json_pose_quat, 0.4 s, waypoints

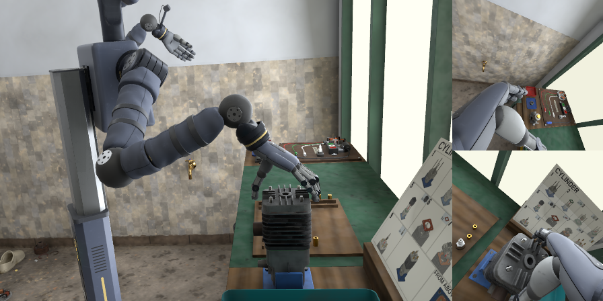R 223 -649 234, -6 3 -100, 84 -54 -7, 96, tips 15 -12 121, 21 122 112, 4 120 117, -12 120 113, -28 114 95. L 479 371 555, 64 -54 -54, -44 -84 32, 96, tips 15 12 123, 21 -106 124, 4 -106 125, -13 -107 122, -28 -104 102. Base. Camera -273 -1347 576, 45 86 -26, 88 -48 -7
{"right": {"position": [0.223, -0.649, 0.234], "rotation": [0.027, -0.878, -0.478, 0.020], "gripper": 0.096, "thumb": [0.015, -0.012, 0.121], "index": [0.021, 0.122, 0.112], "middle": [0.004, 0.120, 0.117], "ring": [-0.012, 0.120, 0.113], "little": [-0.028, 0.114, 0.095]}, "left": {"position": [0.479, 0.371, 0.555], "rotation": [0.248, 0.868, -0.139, 0.408], "gripper": 0.096, "thumb": [0.015, 0.012, 0.123], "index": [0.021, -0.106, 0.124], "middle": [0.004, -0.106, 0.125], "ring": [-0.013, -0.107, 0.122], "little": [-0.028, -0.104, 0.102]}, "base": [0.000, 0.000, 0.000]}

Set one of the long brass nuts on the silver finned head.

{"right": {"position": [0.223, -0.649, 0.239], "thumb": [0.015, -0.026, 0.115], "index": [0.021, 0.120, 0.115], "ring": [-0.013, 0.121, 0.113], "little": [-0.028, 0.117, 0.091]}}
